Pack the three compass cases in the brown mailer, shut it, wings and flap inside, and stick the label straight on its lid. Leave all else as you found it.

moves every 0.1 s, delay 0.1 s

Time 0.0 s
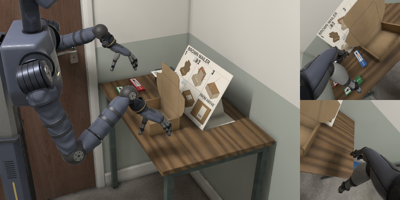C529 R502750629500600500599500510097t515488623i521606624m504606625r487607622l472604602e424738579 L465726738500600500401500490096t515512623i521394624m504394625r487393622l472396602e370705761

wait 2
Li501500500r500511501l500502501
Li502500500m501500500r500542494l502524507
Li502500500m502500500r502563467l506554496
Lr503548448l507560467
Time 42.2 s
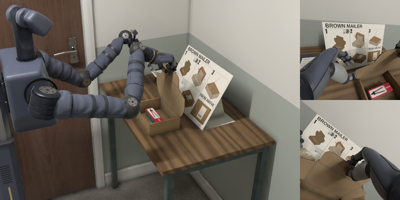C529 R522716706534593514586463536003t515536625i524553626m506554625r490540566l479539560e476712616 L505729747527571435408500461026t515474625i524433625m506433625r490460566l478461560e413738733

R495502497503500493500t501511497i498494498m500498498r500500498l500500498e501507492
R492503495505500489500t502517494i498491497m500495497r500500497l501500497e501512486
R489505494506501485500t502517494i498490496m500494497r500500497e500516484
R489507494507501484500t502517494i497489496m499493497r500500497l501501497
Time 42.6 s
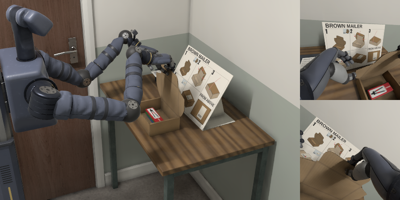C529 R519716705546587519580450534000t515538624i524552626m506552625r490540564l479539558e476716611 L505729747527571435408500462026t515474625i524433625m506433625r490460566l478461560e413738733

R489509495507500483500r500500497
R491512496507500483500r500500497l500500498
R492515496507500483500r500500497l500500498
R493517496507500483500
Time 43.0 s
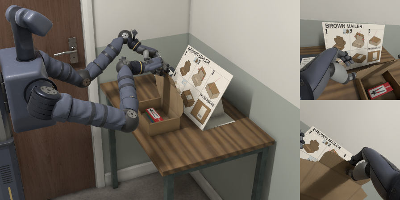C529 R515717704564572527567431527000t515539624i523552626m506552625r490540561l479540555e475723606 L505729747527571435408500462026t515474625i524433625m506433625r490460566l478461560e413738733

R495519497507500483500i498488495m500493496r500501497l500501498e493518488
R497520498507500483500e493516490
R498521498507500483500e492516493
R498522499506500485500t502513495i496487495m499491496r499501499l500501499e492514496
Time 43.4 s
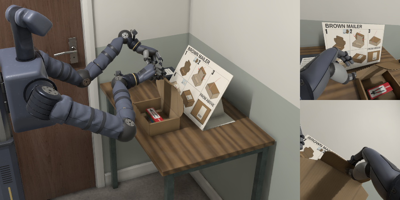C529 R512721702582546534542411517000t516541624i525553626m506554625r490541557l479541552e471732601 L505729747527571435408500462026t515474625i524433625m506433625r490460566l478461560e413738733

R499520500504500489500
R499517500502500494500t501507498i497493498m500495498
R498516500t500501500i500501500m500501500r501499500l500499501
R498517499499500501500t500500499i500502500m500502500
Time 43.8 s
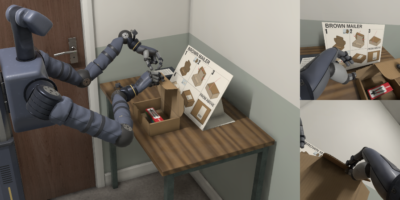C529 R511726702588531537529405511000t516539624i525553626m506553625r490542557l478541552e469735600 L505729747527571435408500461026t515474625i524433625m506433625r490460566l478461560e413738733

R499517500498500503500t500499499i500503500m500502500
R501516501497500505500t500502499i500498499m500498499
R502517501497500506500t500502499i500499499m500498499
R503517502497500506500t500496499i500508498m500503498r500500502l501500502
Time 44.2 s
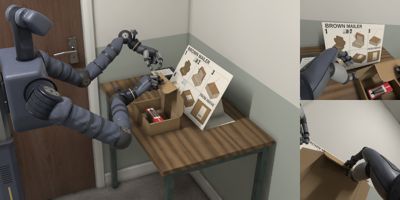C529 R510731701587534536532406512012t516533625i526558628m507561627r491541557l478540552e468737600 L505729747527571435408500462026t515474625i524433625m506433625r490460566l478461560e413738733

R503518503497500506500t500490499i499511496m499509498r500499504l501499504
R503514503497500505500t500489499i498514495m499507497l500500503
R503507501t500493500i498513496r499500505l500500503
Rt499500500i498504499m499499498
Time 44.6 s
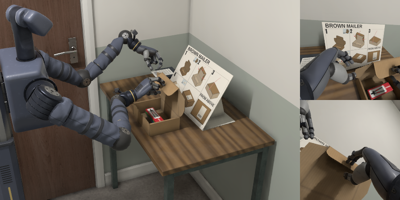C529 R510736702585540535537408515033t515524624i525570624m506573626r491540560l478540556e467738600 L505729747527571435408500461026t515474625i524433625m506433625r490460566l478461560e413738733

Ri499496502m499496499r500501503l500500502 L500499500
Rt500502500i500493502m499494499r500500502
Rm500493499r500500502l500500501
Ri500495500m500493499
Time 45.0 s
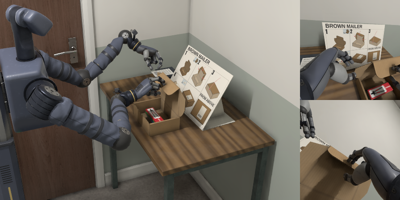C529 R510736702584540535537408515036t515524624i524573625m506575625r490540565l478540558e467738600 L505729747527571435408500461026t515474625i524433625m506433625r490460566l478461560e413738733

R499500496499500502500t500499500i499500500m501500500l501499501
R494492487498500505500t500504499i499498499m500499500l501499500e506496488
R491484477497500508500t501506499m500499500r500500498l501500498e508493480
R490477470497499512500i500497500r500500497e509490474
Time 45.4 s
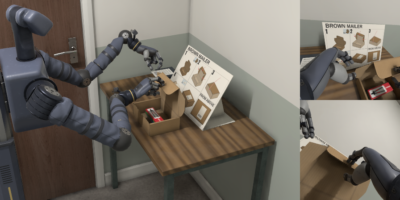C529 R508734698582545535541411517032t515526624i523572625m506573625r490540566l479539559e469737595 L505729748527571434408500461026t515474625i524433625m506433625r490460566l478461560e413738733

R495477468498498515500t500503500i500497500r500500497l500500498
R505483472501496517500t500502500i500497500m500499500r500501498l500500498
R514489477503494517500t500502500i500497500m500498500r500501498
R517491478504494517500t500503500i500497500m500497500
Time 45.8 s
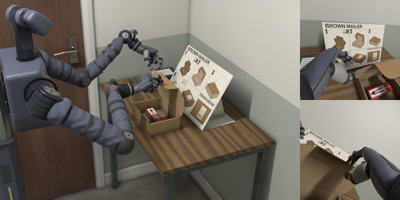C529 R507727687570561537558421520026t516530623i523569625m506572624r490540563l479539556e471733585 L505729747527571435408500462026t515474625i524433625m506433625r490460566l478461560e413738733

R517492478504495517500e506483469
R517491479504494517500t500502500i500498500m500497500e505480470
R517491479504494517500t499494501i500501501m500498501r500500502l500500502e503481470
R517492478504494517500e501481471
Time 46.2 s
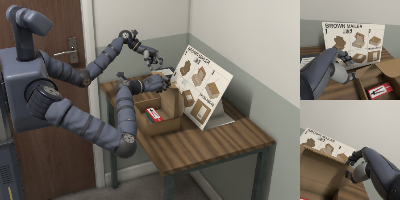C529 R514723676546575548576439522020t516533623i523566625m506568625r490541561l479540555e473724568 L505729747527571435408500462026t515474625i524433625m506433625r490460566l478461560e413738733

R517493479504494517500i500501500r500500502e500481473
R518494480504494517500r500500502l500500502
R518497484504494518500r500500502
R521502489504495517500
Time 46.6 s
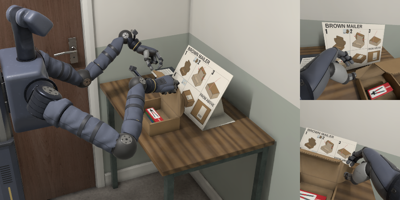C529 R520721668524580555586456525026t515527624i523567625m506568625r490541564l478540558e473718559 L505729747527571435408500461026t515474625i524433625m506433625r490460566l478461560e413738733

R524507494504495517500r500499501l501500501
R525511498504494517500
R525513500504494517500
R525513501504494517500
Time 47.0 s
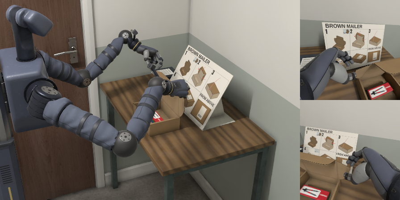C529 R529723665498579561592478531026t515527624i523567625m506568625r490540566l479539559e474714558 L505729747527571435408500461026t515474625i524433625m506433625r490460566l478461560e413738733

R523512500504495515500
R518509500503496512500
R512506501502497508500
R506503501501499504500
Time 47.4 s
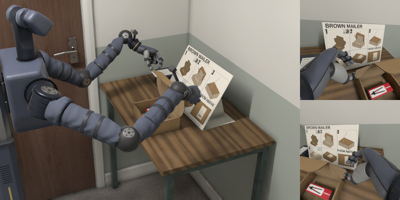C529 R538728665476572565593497538026t515527624i523567625m506568625r490540566l479539559e477713565 L506729747527571435408500461026t515474625i524433625m506433625r490460566l478461560e413738733

R501501500
hold
hold
R497508506 L505508493e497503499
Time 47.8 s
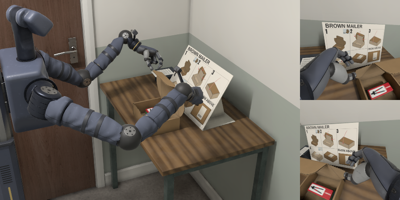C529 R540729666473571565592500539026t515527624i523567625m506568625r490540566l479539559e477714567 L505729747527571435408500461026t515474625i524433625m506433625r490460566l478461560e413738733

R494516512500501500500t500504500i500496500m500495500 L509515487500501500500t500494500i500503500m500504500e495506499
R494517513 L508516486i500504500m500505500e496507497
R495513511t500504500i500495500m500494500 L506513488t500494500i500504500m500505500e497507495
R495511510t500504500i500495500m500495500 L505511488t500495500i500504500m500505500e495506497
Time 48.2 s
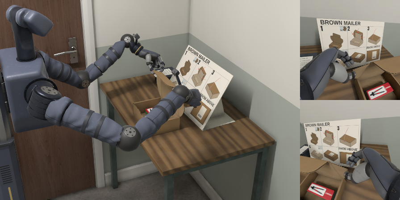C529 R538734670473571565593500538020t515530624i523564625m506564626r490540566l479539559e477716568 L508734743526571434407499462019t515469625i524435625m506436625r490460566l478461560e412740733

R495510510i500495500m500494500 L503511490t500495500i500504500m500505500e493505502
R497506506t500504500i500495500m500494500 L502506495t500495500i500504500m500505500e495503503
R499502502t500504500i500495500m500494500 Lt500494500i500504500m500505500
Rt500504500i500495500m500494500 Lt500494500i500505500m500505500
